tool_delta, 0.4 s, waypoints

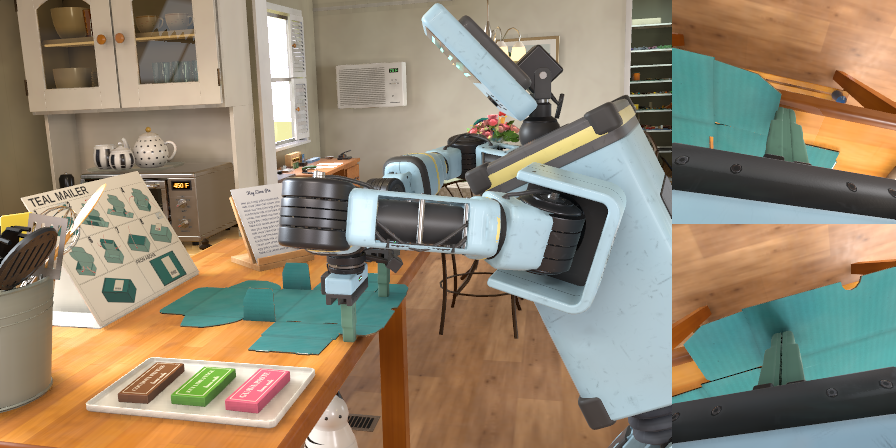R 82 440 1488, -5 99 -15, -29 -16 -94, 0. L 3 443 1233, 0 100 2, -30 2 -95, 0. Base. Camera 1365, -1 19 98, 100 5 0

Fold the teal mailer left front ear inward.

R500498511500501500505 L499480477523501500501 B500500500
